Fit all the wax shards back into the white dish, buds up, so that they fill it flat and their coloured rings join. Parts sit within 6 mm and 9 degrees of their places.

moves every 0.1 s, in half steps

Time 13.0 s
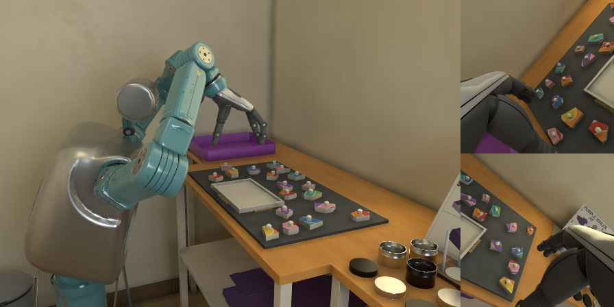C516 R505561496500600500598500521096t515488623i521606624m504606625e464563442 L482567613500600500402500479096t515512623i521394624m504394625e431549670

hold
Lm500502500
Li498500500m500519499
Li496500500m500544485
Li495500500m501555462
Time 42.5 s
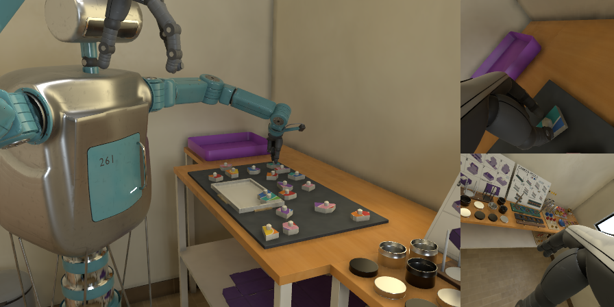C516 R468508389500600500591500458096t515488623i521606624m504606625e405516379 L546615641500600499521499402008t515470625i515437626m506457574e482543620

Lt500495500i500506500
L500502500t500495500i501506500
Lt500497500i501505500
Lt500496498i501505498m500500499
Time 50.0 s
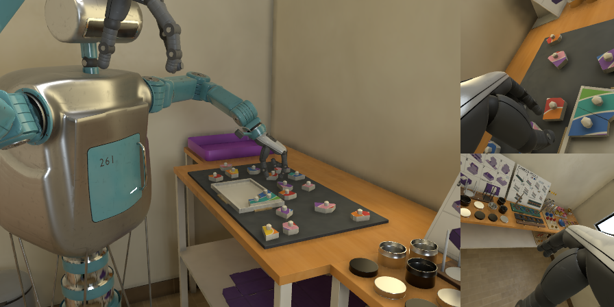C516 R468508389500600500591500458096t515488623i521606624m504606625e405516379 L538606566499600499401499512016t515475624i515431625m507457574e470540627

L552502580502398501500
L552502580502398501500
L550502580502400501500
L550502580502400501500e557506465
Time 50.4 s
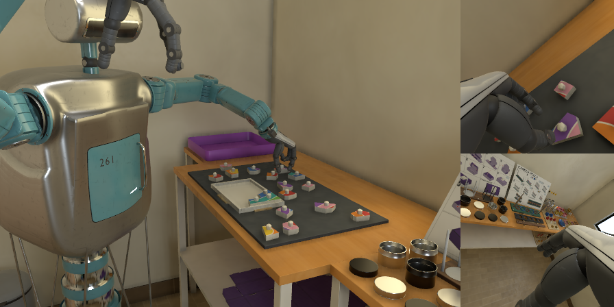C516 R468508389500600500591500458096t515488623i521606624m504606625e405516379 L549606583500600499418499443016t515475624i515431625m507457574e479542622

L549502578502398501500
L551500576502400501500
L545508571502408501500
L539516562502420501500
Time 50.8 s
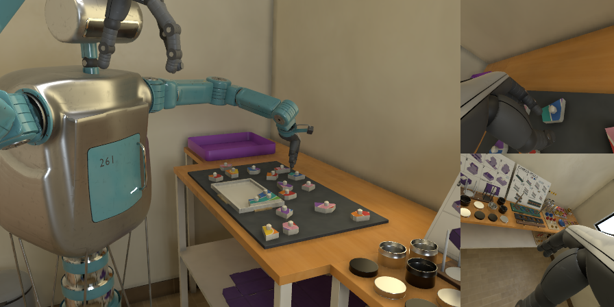C516 R468508389500600500591500458096t515488623i521606624m504606625e405516379 L559606599500600499475499403016t515475624i515431625m507457574e491544612

L527528542502442500500
L516532523500466500500
L506524509500486500500
L501508504
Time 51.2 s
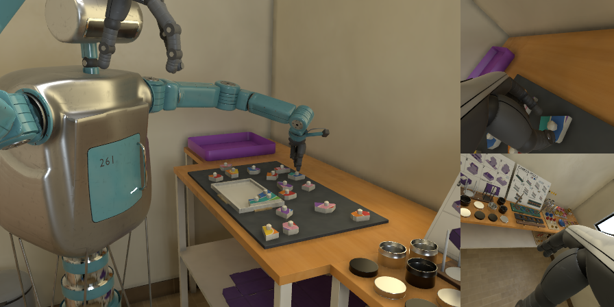C516 R468508389500600500591500458096t515488623i521606624m504606625e405516379 L563611606500600499504499400016t515475624i515431625m507457574e497547605

hold
hold
hold
L501512498t500495500i500504500
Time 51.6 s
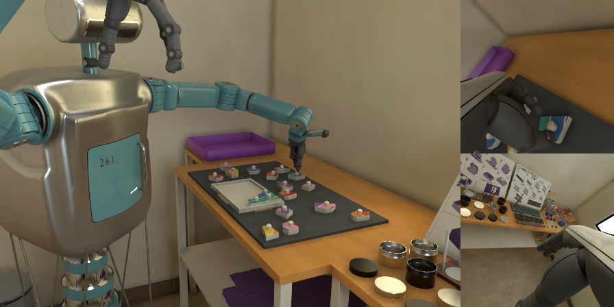C516 R468508389500600500591500458096t515488623i521606624m504606625e405516379 L563612606500600500504500400016t515475624i515431625m507457574e497547605

L501524498
L501524498t500495500i500504500
L501516498t500496500i500504500
Lt500496500i500504500
